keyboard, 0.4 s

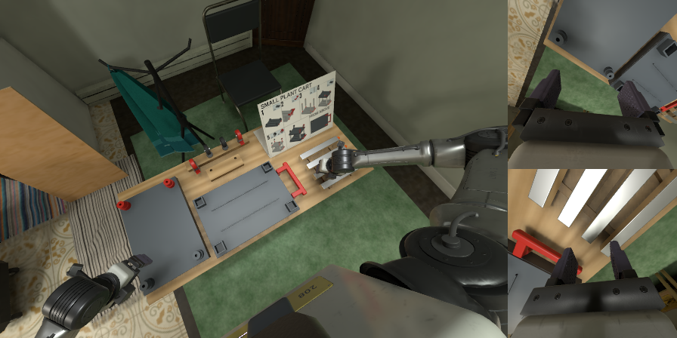R 321 741 280, 4 98 18, 98 -1 -19, 54. L -359 602 -107, -2 100 8, 55 -6 83, 94. Base. Head -29 69. Camera 868, 0 93 36, 100 0 0

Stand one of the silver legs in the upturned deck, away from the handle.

R> d51 r2 w5 e16
